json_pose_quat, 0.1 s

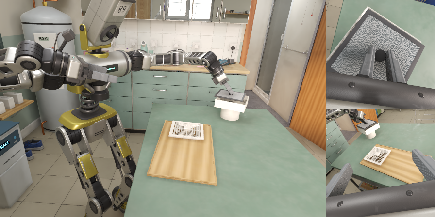R 350 -183 1163, 38 87 -31, 92 -40 0, 110. L 500 483 989, 53 36 -77, 56 -83 0, 20. Base. Camera 897 -596 1334, -57 73 -39, 78 63 4
{"right": {"position": [0.350, -0.183, 1.163], "rotation": [0.322, -0.676, -0.446, -0.491], "gripper": 0.110}, "left": {"position": [0.500, 0.483, 0.989], "rotation": [0.100, -0.899, -0.277, -0.323], "gripper": 0.020}, "base": [0.000, 0.000, 0.000]}

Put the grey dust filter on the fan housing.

{"left": {"position": [0.508, 0.492, 0.977], "rotation": [0.098, -0.901, -0.273, -0.324], "gripper": 0.000}}
